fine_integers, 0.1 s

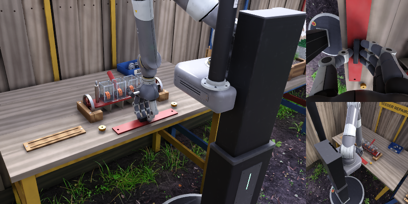R 342 162 33, 1 1 -100, 100 8 1, 19, tips 0 -24 175, 30 19 178, 0 19 178, -30 20 178. Base. Camera -634 756 719, 74 -48 -47, -52 -85 4
34212,16248,3285,21329,23051,154,1927,0,-2388,17528,3034,1888,17798,0,1869,17801,-3035,2049,17775,0,0,0

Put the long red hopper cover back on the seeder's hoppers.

34208,16242,3284,21332,23050,154,1179,0,-2087,17529,3034,1388,17798,0,1369,17801,-3034,1649,17775,-5,2,4
